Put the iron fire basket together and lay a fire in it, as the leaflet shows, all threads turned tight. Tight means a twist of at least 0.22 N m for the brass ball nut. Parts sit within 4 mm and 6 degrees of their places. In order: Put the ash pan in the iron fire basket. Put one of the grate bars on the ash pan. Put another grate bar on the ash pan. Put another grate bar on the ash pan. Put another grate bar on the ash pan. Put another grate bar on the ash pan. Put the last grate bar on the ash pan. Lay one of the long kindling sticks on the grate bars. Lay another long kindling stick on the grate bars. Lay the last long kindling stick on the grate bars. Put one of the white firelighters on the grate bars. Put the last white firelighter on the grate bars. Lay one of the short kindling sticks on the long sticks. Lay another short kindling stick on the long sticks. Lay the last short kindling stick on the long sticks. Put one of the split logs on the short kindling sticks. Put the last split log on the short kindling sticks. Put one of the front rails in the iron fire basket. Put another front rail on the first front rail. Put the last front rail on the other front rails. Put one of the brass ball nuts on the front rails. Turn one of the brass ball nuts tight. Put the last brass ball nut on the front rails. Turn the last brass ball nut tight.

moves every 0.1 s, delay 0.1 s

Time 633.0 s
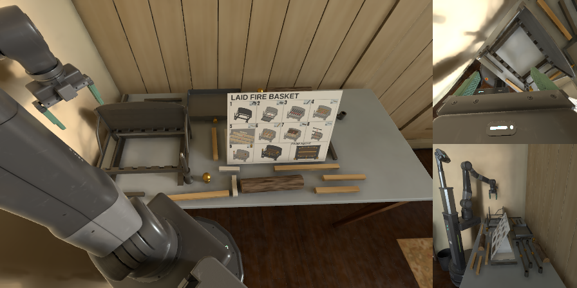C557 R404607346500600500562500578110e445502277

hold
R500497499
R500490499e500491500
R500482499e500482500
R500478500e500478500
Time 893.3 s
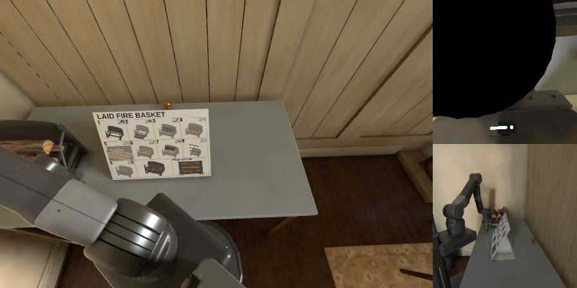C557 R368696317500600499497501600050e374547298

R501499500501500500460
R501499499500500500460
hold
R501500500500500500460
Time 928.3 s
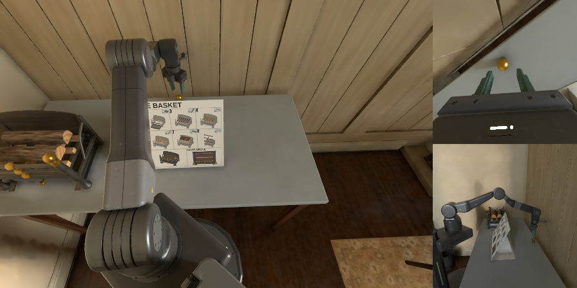C557 R450679450500600500588500453050e444578368

R500499499
hold
hold
R499498499
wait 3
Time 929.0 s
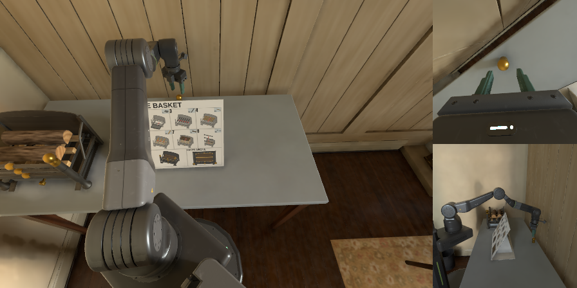C557 R450679451500600500588500453050e443578367

R499511500500499500500
R498523502500498500500
R498529502
R499526501500499500500
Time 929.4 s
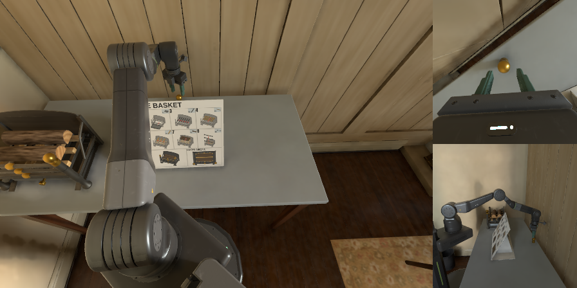C557 R449685451500600500589500454050e443585369

R500523499
R500519498
R500511498
hold
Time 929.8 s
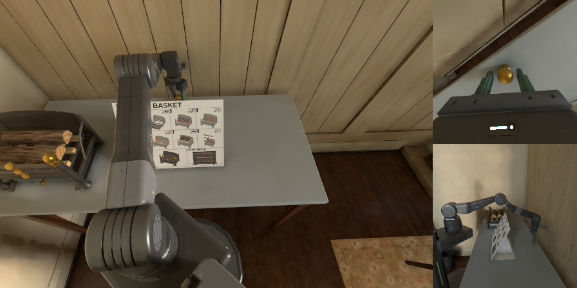C557 R449695451500600499589500455050e443591371

hold
R500499499500500500460
R500499499500500500460
R500499499500500500460
hold
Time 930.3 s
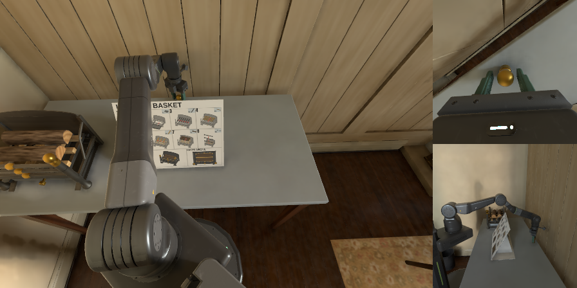C557 R449695452500600500589500455050e443592371

hold
R500499499500500500467
hold
hold
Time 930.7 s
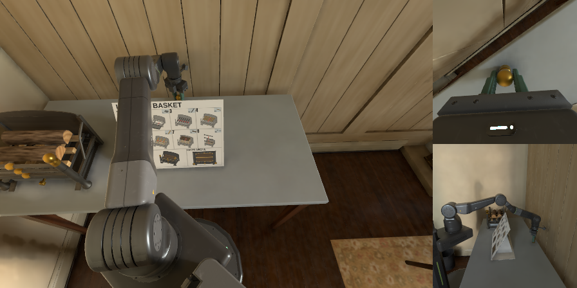C557 R449695452500600499589500455033e443592371

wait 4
R500486498
R499472497501499500500
R489459491501491500500
R477456482500482500500
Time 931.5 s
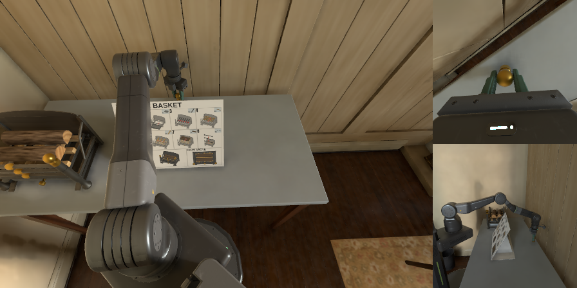C557 R449688451500600500590500457033e442582368

R466457474500475500500
R460462469499470500500
R458464467499468500500
R458465467500468500500
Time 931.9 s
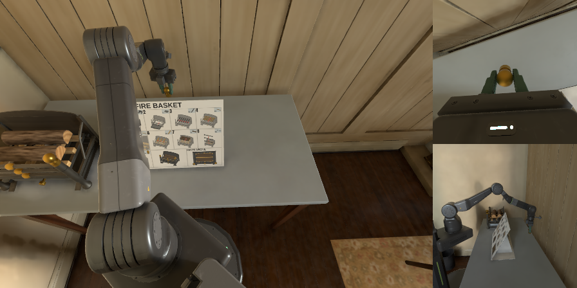C557 R434671440500600500600500494033e433562359

R458464467500468500500
R458464467499468500500
R458464468499468500500
R458465468500467500500
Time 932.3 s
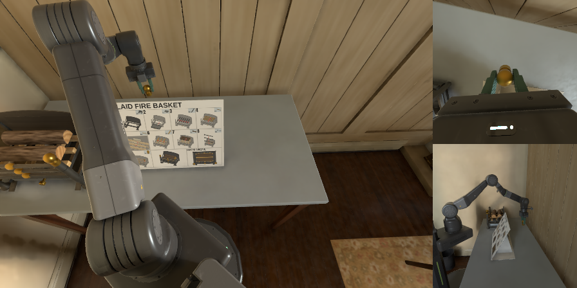C557 R416657426500600500591500541033e425546347

R458465467500467500500
R458464467499468500500
R458464468499468500500
R457465468500468501500
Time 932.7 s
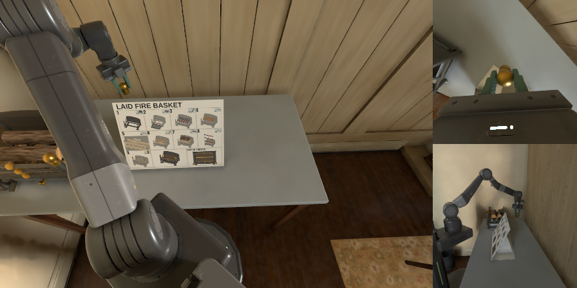C557 R397642413501600500561500579033e418535334

R457466467500468501500
R457467466500468500500
R456470466500467500500
R454474465500466500500
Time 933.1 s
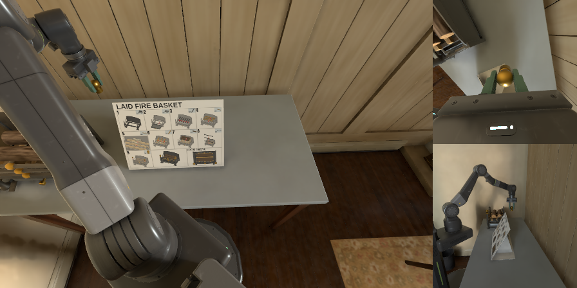C557 R379628399500600500517500599033e413528322

R452481464500466500500
R451487463500466500500
R451493462499466500500
R451498462499466501500
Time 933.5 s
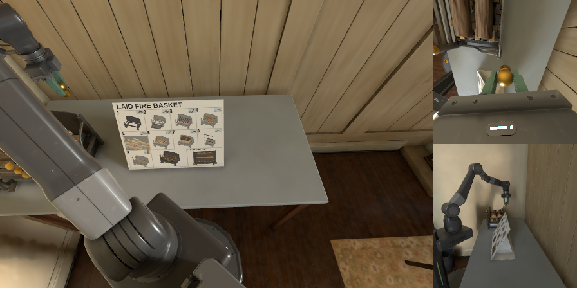C557 R358621384501600500466500594033e405527312

R451504462500466501500
R451507462500467500500
R451510462500468500500
R452512463500468501500
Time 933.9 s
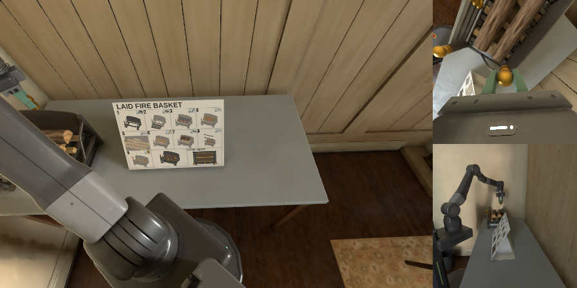C557 R336624368501600500425500566033e395530306

R452512463500468501500
R452511463500468500500
R452512463500468500500
R452512463500468501500
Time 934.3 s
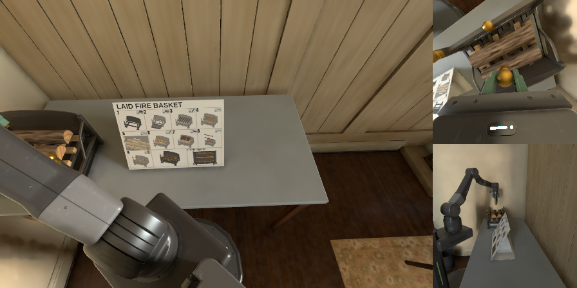C557 R315630352501600501403501523033e383538299

R452511463500468501500
R452511464500468501500
R453511465499469500500
R457510467499471500500
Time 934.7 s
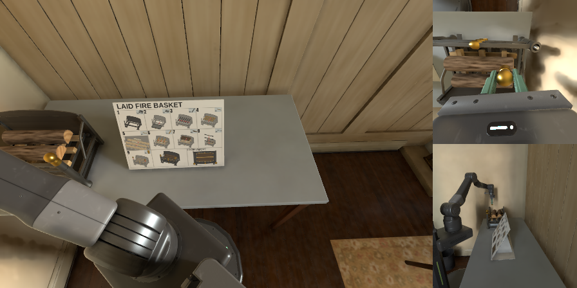C557 R294635336500600501403500475033e370550292

R467508474500477501500
R478504482500485501500
R490501492500492501500
hold
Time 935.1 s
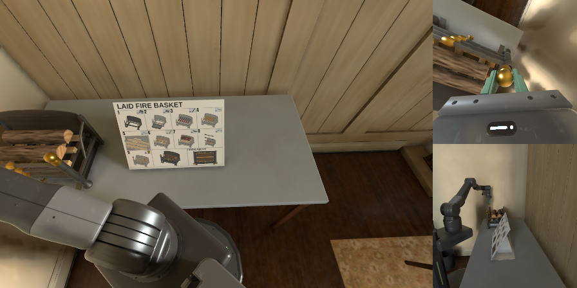C557 R281639326500600500415500448033e364559289

R502498500
hold
hold
hold
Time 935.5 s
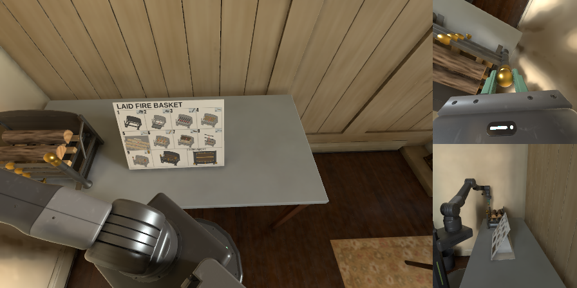C557 R281639326499600500415500447033e364559288

R502498501
R503498502
hold
hold
hold
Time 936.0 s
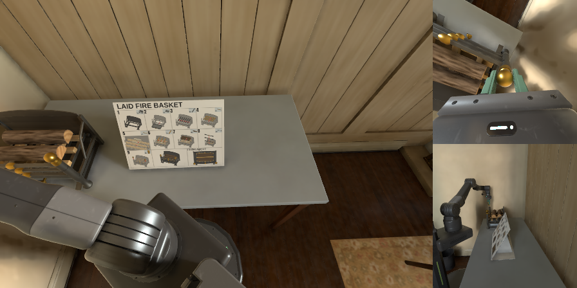C557 R281639326499600500415500447033e364559289

R499501503
R497503505
R498506504
R500507502
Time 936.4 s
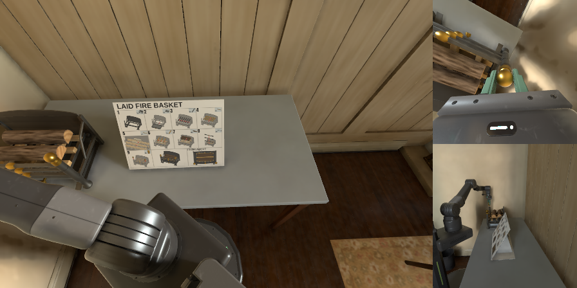C557 R280641327500600500415500447033e363562289

R501506501
R502505500
R502505499499500500500
R502505500
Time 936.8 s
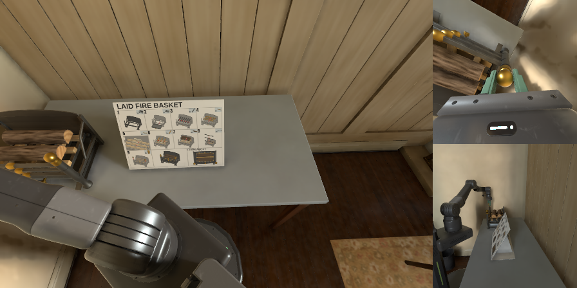C557 R280644328499600500415500447033e362563290

hold
hold
hold
R502499499500523500500
